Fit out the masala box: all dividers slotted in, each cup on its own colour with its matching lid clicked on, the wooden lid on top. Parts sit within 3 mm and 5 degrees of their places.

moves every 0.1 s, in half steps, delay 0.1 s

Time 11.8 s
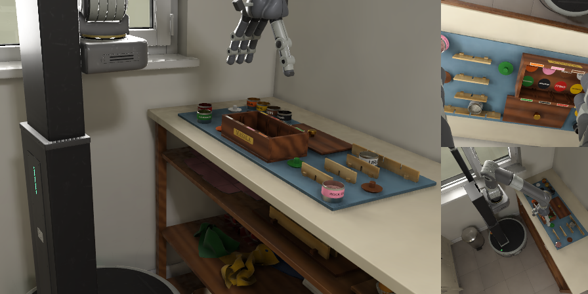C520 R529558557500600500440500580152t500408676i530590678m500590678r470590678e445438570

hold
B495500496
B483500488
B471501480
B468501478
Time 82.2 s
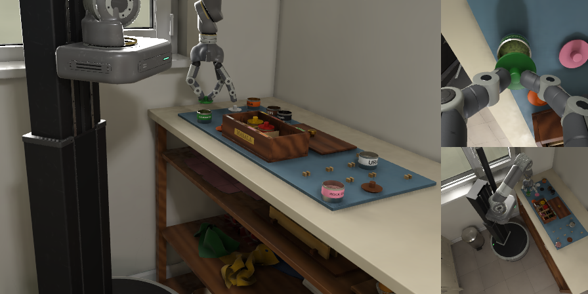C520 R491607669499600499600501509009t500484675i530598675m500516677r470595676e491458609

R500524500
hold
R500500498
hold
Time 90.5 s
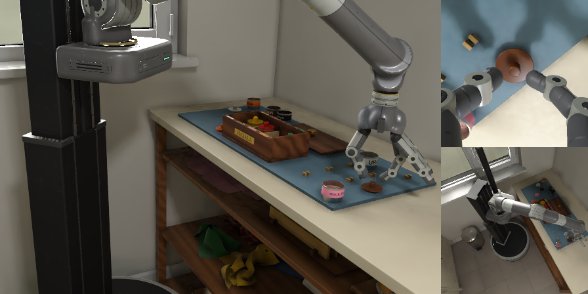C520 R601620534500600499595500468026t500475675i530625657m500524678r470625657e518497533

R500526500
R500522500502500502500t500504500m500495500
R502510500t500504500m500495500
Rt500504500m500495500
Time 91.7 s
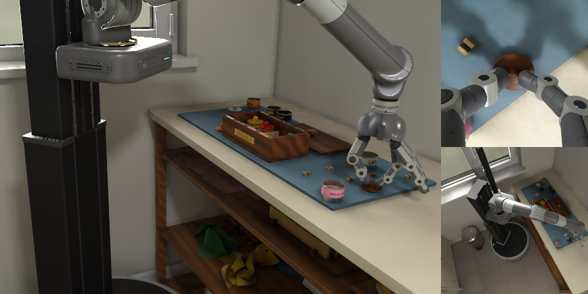C520 R601624534499600500595501468009t500481675i530615664m500514677r470615664e519500533

R498466506i500492505r500492505
R494448522i500492505r500492505
R485442548i500492505r500492505
R477454578i500492505r500492505
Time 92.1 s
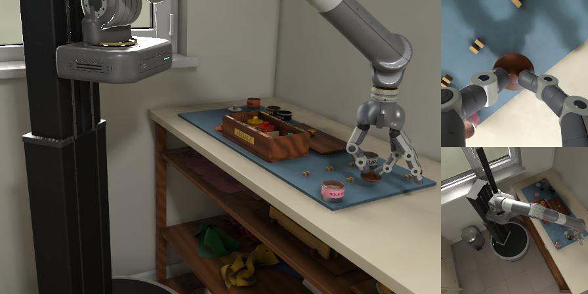C520 R600616538500600500595500468009t500482675i530606671m500514677r470606671e517495534

R469478602
R465494614e499466542
R466500618e503474546
R466500618e505476552
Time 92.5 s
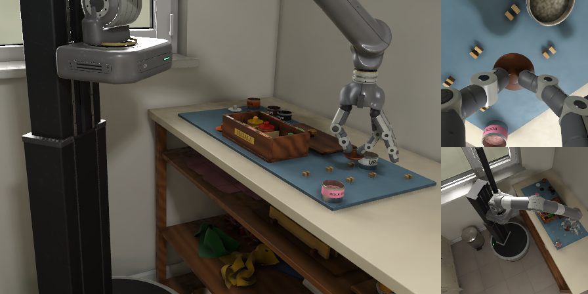C520 R594612557500600500595500468009t500482675i530599675m500514677r470599675e516484542

R466500618e505478554
R466500618e505484556
R466500616e503486558
R466498616e503490560
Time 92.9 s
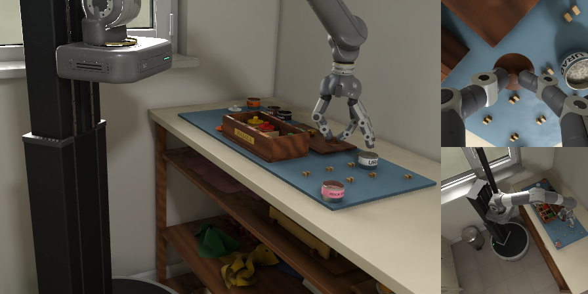C520 R585612587500600500595500468009t500482675i530599675m500514677r470599675e517479554

R466498616e503492562
R466500616e503496564
R466500618e503500566
R464500618e501504566
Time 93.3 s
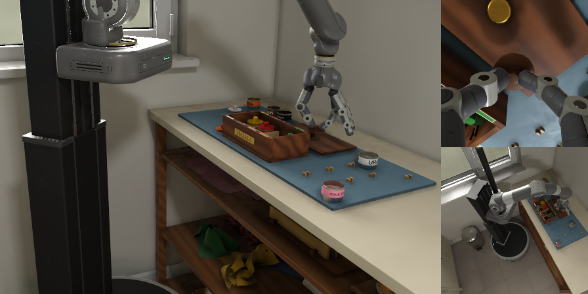C520 R577612613499600500595501468009t500482675i530599675m500514677r470599675e517477568

R464500616
R466500616
R466498618
R466500616
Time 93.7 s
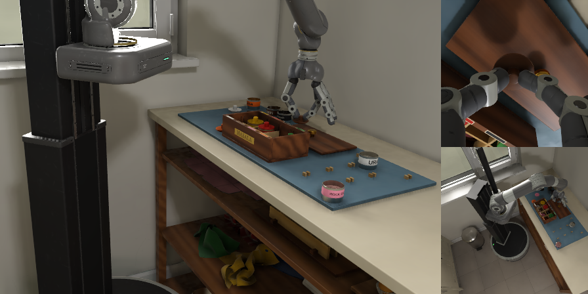C520 R570612640499600500595501468009t500482675i530599675m500514677r470599675e517479584

R466500616
R466500616
R464500618e493530568
R465498614
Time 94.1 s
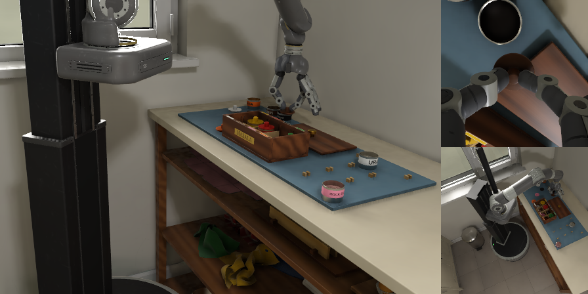C520 R562612666499600500595501468009t500482675i530599675m500514677r470599675e515483601

R467500608
R471500592502500500500
R479500568
R490498538
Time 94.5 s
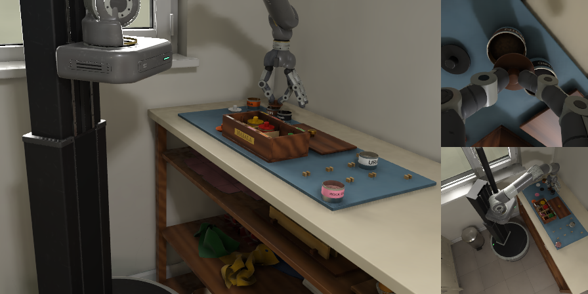C520 R555612688499600500595501468009t500482675i530599675m500514677r470599675e512490615

hold
R500500500
hold
hold
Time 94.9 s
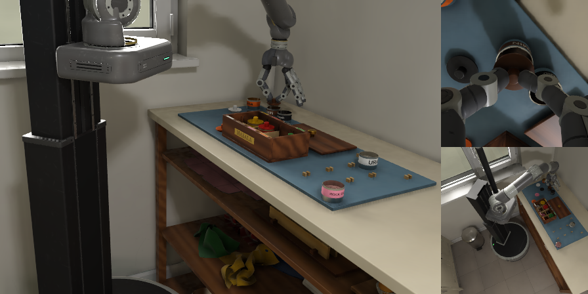C520 R554612691499600500595501468009t500482675i530599675m500514677r470599675e511492618

hold
hold
hold
R500500498
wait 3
R500506502500500504500
R502514504500500508500
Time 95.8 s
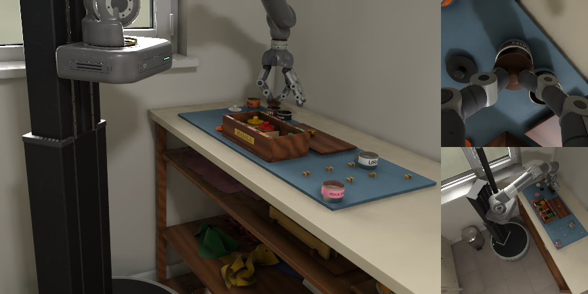C520 R554612691499600501595501468009t500482675i530599675m500514677r470599675e511492618

R504520502500500506500
R502520500
R500518500
R500516500t500516493m500477490
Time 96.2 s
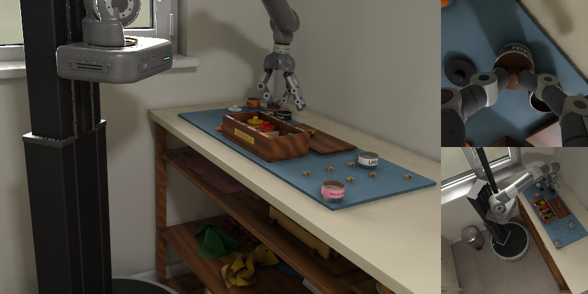C520 R554616692495600500595505468009t500482675i530599675m500514677r470599675e512496619

R500520500
R500522500
Rt500516494m500476489
hold
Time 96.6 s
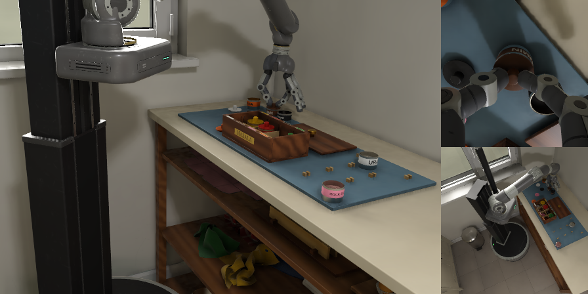C520 R555616691496600501595504468009t500481675i530599675m500513677r470599675e512497619

hold
R500496500
R498468496
R492432478500504500500
R481408452500508500500
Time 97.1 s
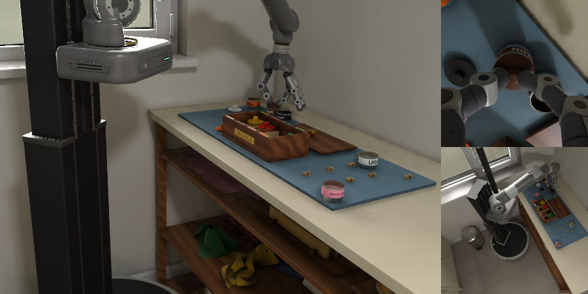C520 R554614691495600500595505468009t500481675i530599675m500514677r470599675e512495619

R471414418500510500500e485400426
R465434390500514502500
R460464377500516502500
R454486373500518502500
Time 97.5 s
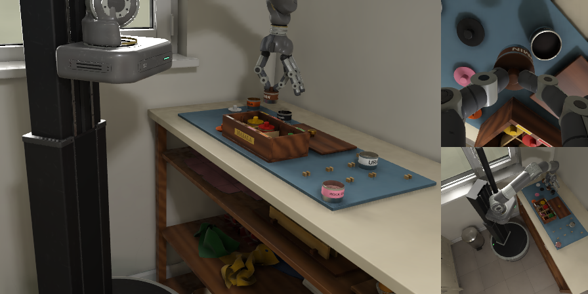C520 R550598678496600501592504462009t500482675i530599675m500514677r470599675e508473603

R452498373498518502500
R456500373498516502500
R456500371500516502500e465450428
R456500373500518502500e461456431
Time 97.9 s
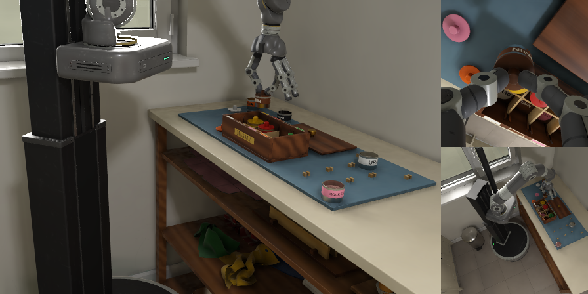C520 R539595647496600502586505449009t500482675i530599675m500514677r470599675e500458587

R458498381498516502500e459462443
R463498392498514502500e461466450
R473500422498510502500
R483502454498506502500
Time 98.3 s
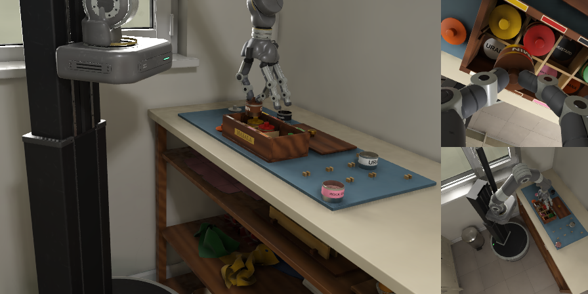C520 R530595621496600503579505439009t500482675i530599675m500514677r470599675e491448573

R494502480498504500500
hold
hold
R500500500
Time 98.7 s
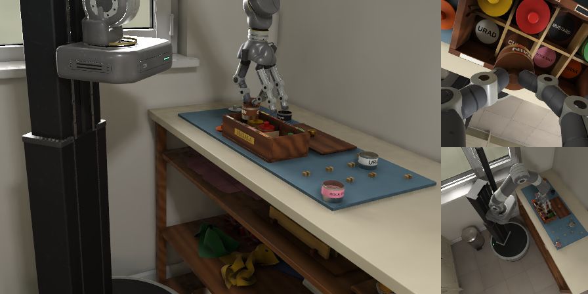C520 R528595614496600503577505436009t500482675i530599675m500514677r470599675e489447571

R500504500
R500526500502500500500
R500552500504498500500
R500570498
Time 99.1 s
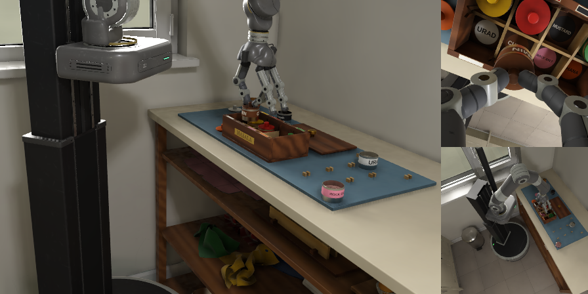C520 R528596614496600503577505436009t500482675i530599675m500514677r470599675e491448572

R502572498
R500556500
R500534500
R500514498
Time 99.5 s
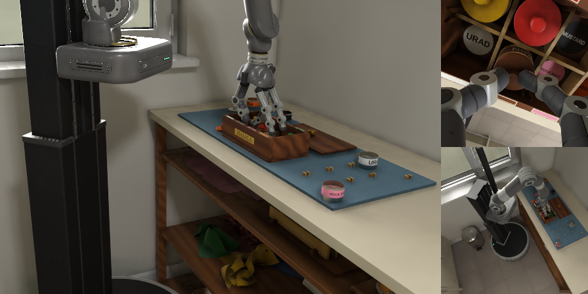C520 R528613614495600504577506437009t500482675i530599675m500514677r470599675e501456575

hold
R500502500500502498500
hold
hold
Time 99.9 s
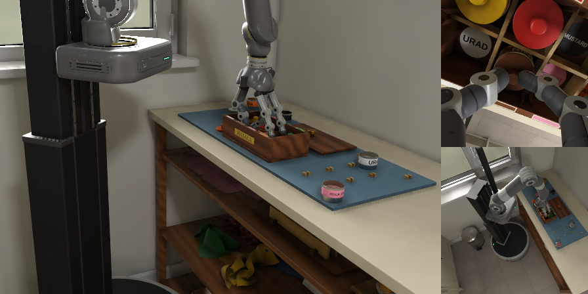C520 R528614614496600504577505436009t500481675i530599675m500513677r470599675e501457577

Rt500512496m500481492
R500500500t500504499m500493498
R500498500t500499500m500501500
R500498500t500498500m500502500
R500496500t500497500m500503500
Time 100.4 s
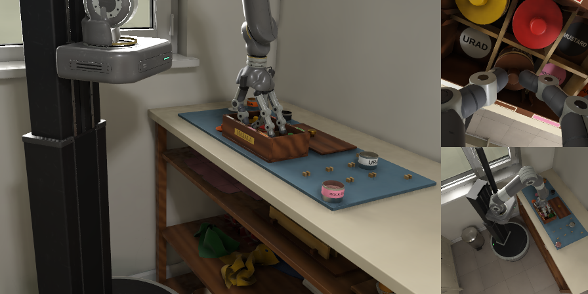C520 R528614614497600504577505436012t500480676i530599675m500515678r470599675e501457577

R500492500t500496500m500503500
R500476502500498500500t500495500i500513492m500506500r500513492
R500462510502496500500t500497500i500519488m500506500r500515491
R500460534502488498500i500519487r500515490e484484492
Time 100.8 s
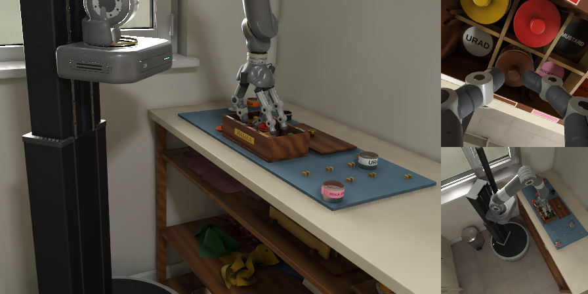C520 R528611614497600504577505437019t500476676i530602674m500519678r470602674e499455576

R501470560500480498500i500511491r500512491e494496512
R505484588502472498500i500506495r500510491
R505496610504464498500i500505496r500508493
R506500618504462496500
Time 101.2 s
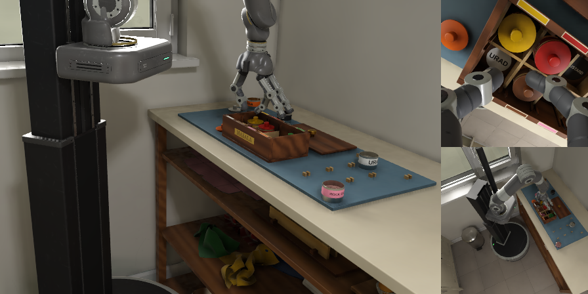C520 R529605627498600505586505449025t500475676i530618663m500523678r470619661e498454578

R506500620504460496500i500504496r500503498
R506500620504460496500i500503497
R506500616504462496500i500504496
R506500618506462496500
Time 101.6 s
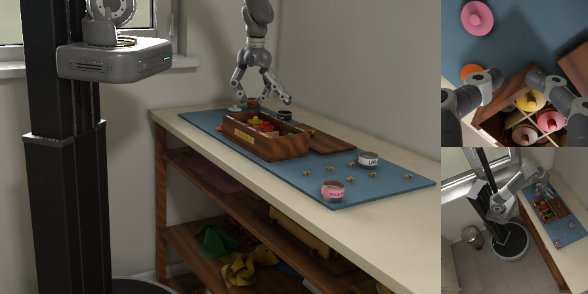C520 R530605657498600507598503481025t500475676i530621661m500523678r470625657e503461591

R506500618506462496500e523548548
R505506610506464496500
R505518600506466498500
R503542574504476498500
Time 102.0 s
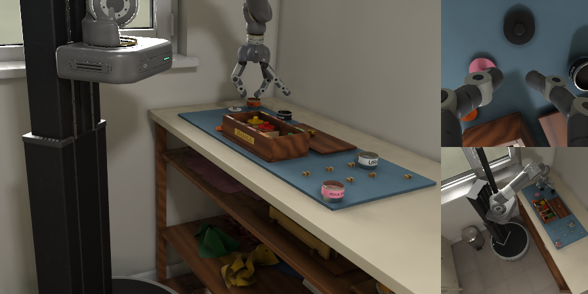C520 R531606682498599510600501510025t500475676i530621660m500523678r470625657e507472602

R503562546504486498500
R500562520504494498500
R500548502
R500526496502500500500
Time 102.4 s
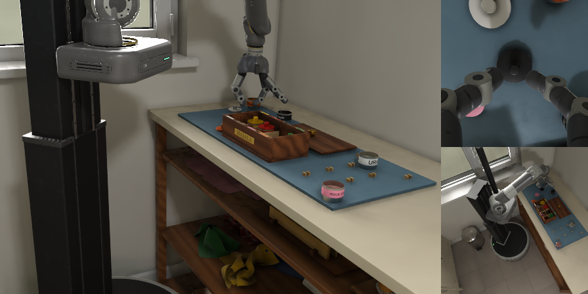C520 R531618691497599511598501520025t500475676i530621660m500523678r470625657e511484612

R500508498
hold
hold
R500512500t500504500i500503497m500497500
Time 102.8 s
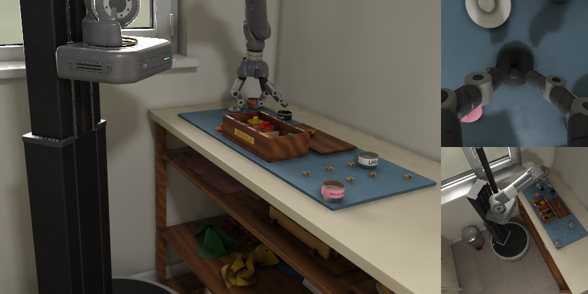C520 R531620691497599512598501520025t500475676i530621660m500523678r470625657e512486612

R500522500500500498500t500505500m500496500
R500520500t500505500m500496500
R502508498t500505500i500504496m500496500
R502502498t500505500m500496500
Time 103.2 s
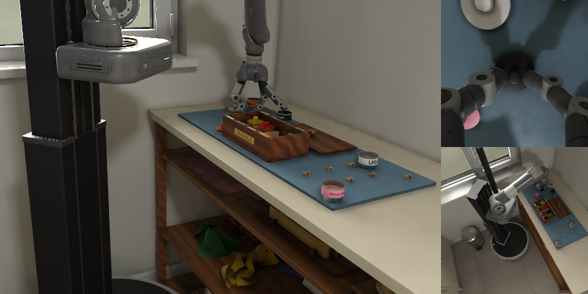C520 R531624691498599512598500520017t500479676i530620661m500519678r470625657e512488614

Rt500505500m500496500
Rt500501500m500499500
Rt500506497i500503497m500490496r500498501
Rt500512495i500499501m500481492r500495505
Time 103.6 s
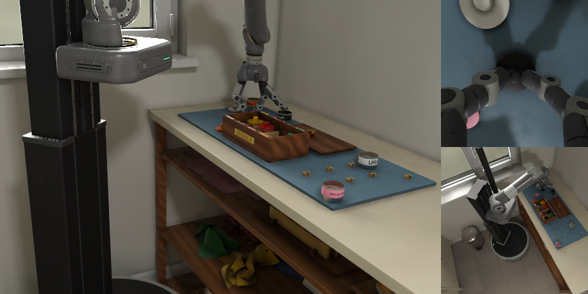C520 R532624691498599512598500520012t500482676i530620661m500518678r470624657e512488613

Rt500516493i500496503m500475488r500493506
R500496498i500494505r500492506
R502480498t500516493i500493505m500475489r500492506
R508462496i500492506m500476489r500492506
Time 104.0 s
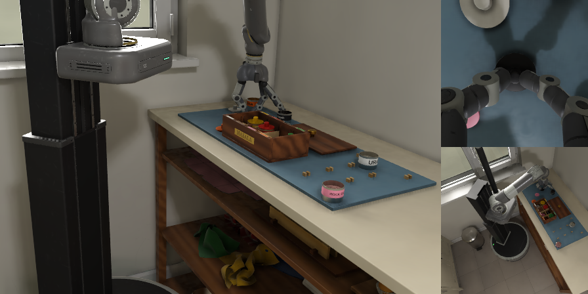C520 R532623691498599512598500520009t500483675i530614666m500516677r470615664e512488613

R526448486r500492505
R546444475i500495503r500492505e509480460
R572462463i500499501r500492505
R589484455498500502500r500492505
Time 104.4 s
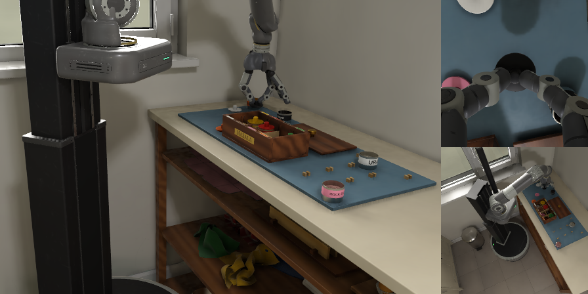C520 R539612687498599512598499520009t500483675i530607671m500515677r470606671e512483608

R591498453i500498501r500494503
R585500457500500502500i500499501r500497501
R564500465i500499501r500498501
R544498477i500499501r500497501
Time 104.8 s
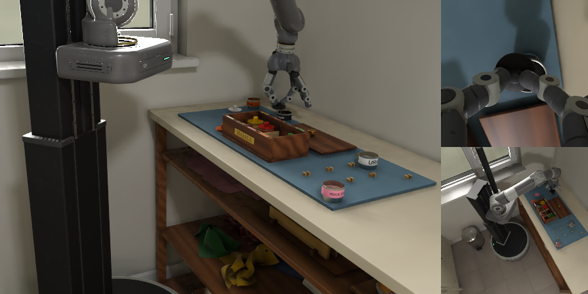C520 R559612677496599511598501520009t500483675i530607671m500515677r470599675e518487600

R520500490i500501499
hold
Rr500498501
Ri500498501
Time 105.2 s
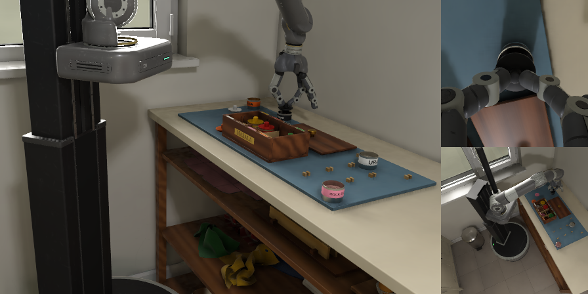C520 R563612675496599512598501520009t500483675i530607671m500515677r470596676e519489598

R500500502i500496502
R500508506500500502500
R498514508i500496502
R498518504500502502500i500495502
R500518502
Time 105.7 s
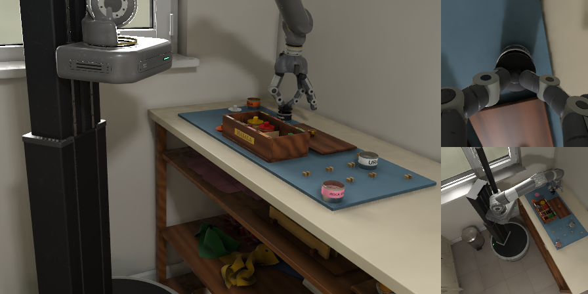C520 R562613676496599511598502520009t500483675i530603673m500515677r470595677e519491599

R500520500500500500500i500495502
R500518500i500495502
R498520500
R500522500
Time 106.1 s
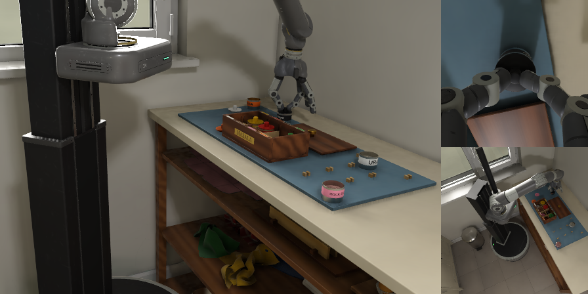C520 R562616677495599512598502519009t500484675i530597675m500516677r470595677e520493600

hold
hold
R498500500e502500494
R498476496500498500500
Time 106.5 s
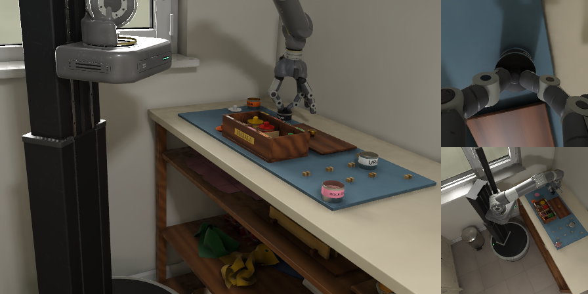C520 R562616677495599511598503519009t500484675i530595676m500515677r470595677e520494600

R496444482500488500500
R491418460500474498500
R485418430500456498500
R483428406500440500500
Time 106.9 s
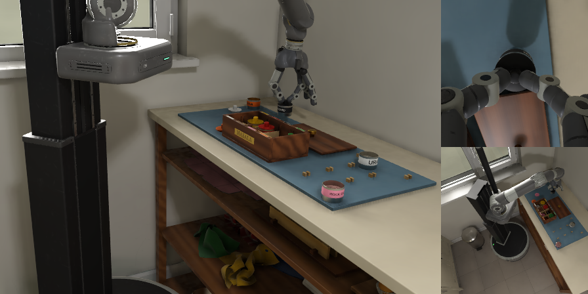C520 R561606673495599511596502529009t500483675i530594676m500515677r470595677e518486595

R481454390500432502500
R478478382500428502500e493472408
R478492382500424502500e493482410
R478498382500424500500e487482418
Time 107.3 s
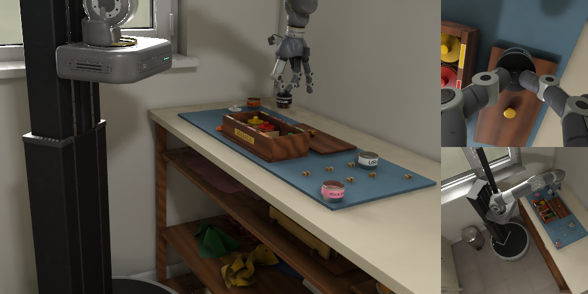C520 R557595650491599508570501571009t500483675i530594676m500515677r470595677e515474575

R476500382500426500500e483482424
R476500384498428502500e479484428
R479500394498432502500
R483500406500440502500
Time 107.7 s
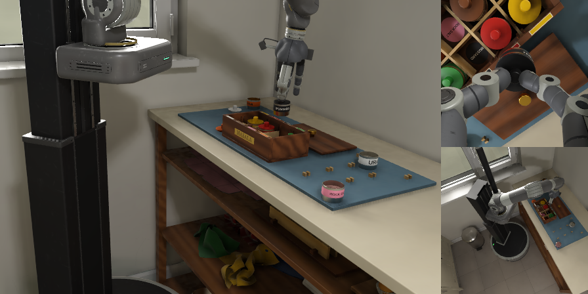C520 R552595624489599502520500598009t500483675i530594676m500515677r470595677e511470557

R487500436500458502500
R492502462498476500500
R498502484498490500500
hold
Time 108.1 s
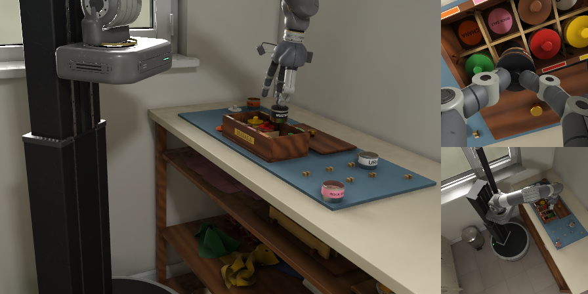C520 R549595610488599499488499599009t500483675i530594676m500515677r470594677e507467548

hold
hold
hold
R500526500500500502500
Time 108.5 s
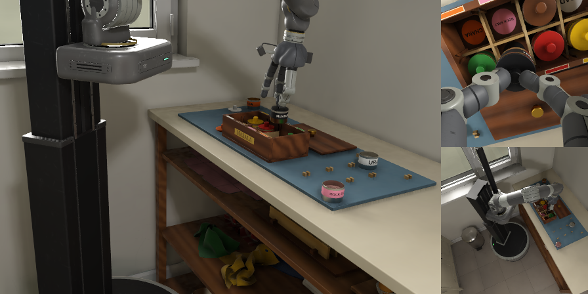C520 R549595609488599498486500599009t500483675i530594676m500515677r470594677e507467548

R502554498
R502572498500498502500
R500572500
R500556502e526536504
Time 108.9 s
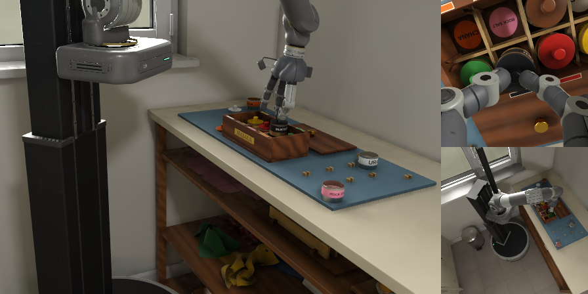C520 R550607608486599498485500599009t500483675i530594676m500515677r470594677e512474550

R500534500e516524500
R498516498
R498504500
hold
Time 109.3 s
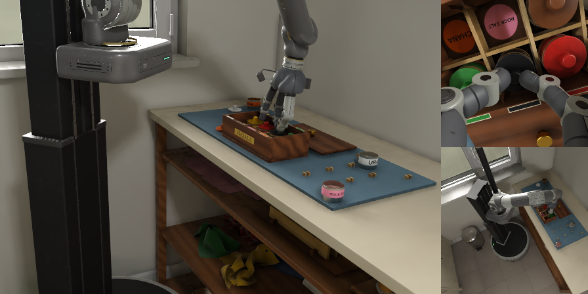C520 R550614608487599498485500599009t500483675i530594676m500515677r470594677e516479550

R500502500
hold
Rt500512495m500482492
Rt500504499m500494498
R500500500t500499500m500501500
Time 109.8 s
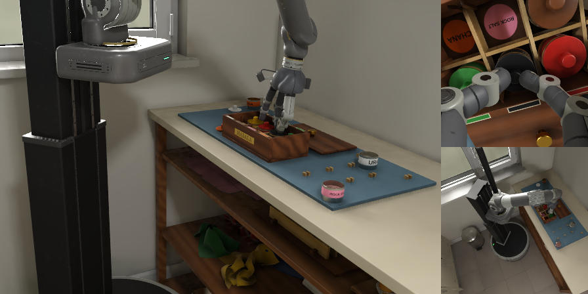C520 R550614609487599498485500599009t500483675i530594676m500516677r470594677e516479550

Rt500498500m500502500
R500498500t500496500m500502500
R500496500t500495500m500503500
R498492500t500493500i500514493m500505500r500515492
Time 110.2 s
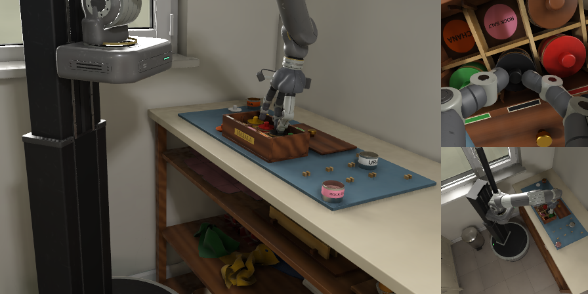C520 R550614609487599498485500599015t500481675i530594676m500519677r470594677e516479550

R496474502500504500500i500517491m500504500r500517491
R490460508500508498500i500517490r500517490
R470464526500522496500i500516489r500515489
R449476545500538496500i500513490r500512490
